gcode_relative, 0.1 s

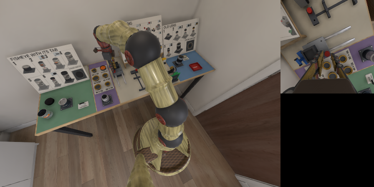R 656 197 124, 0 0 -100, -94 34 0, 29. Base. Camera 40 172 713, 46 -16 -87, -33 -94 0

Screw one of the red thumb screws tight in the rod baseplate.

G91 G1 X-0.2 Y-0.3 Z0.0 A0.2 B-0.1 C11.7 S28.8
